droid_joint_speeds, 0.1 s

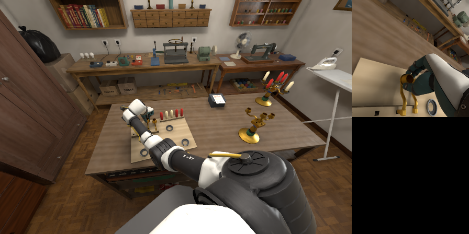R joints 43 -6 50 -31 -71 49, 641 -235 76, -5 2 -100, 74 -67 -5, 19, tips 16 31 126, 22 66 127, 4 63 128, -10 40 66, -21 39 60. Torso joints 442. Base. Head -37 46. Camera 57 -52 696, 55 -42 -72, -61 -79 0

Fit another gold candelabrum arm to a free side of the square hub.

[0.01, 0.00, 0.00, 0.00, -0.01, 0.00, 0.96, 0.000, 0.000, 0.000, 0.000, 0.000, 0.000, 0.000, 0.000, 0.000, 0.000, 0.000, 0.000, 0.000, 0.000, 0.000, 0.000, 0.000, 0.000, 0.00, 0.00, 0.00]
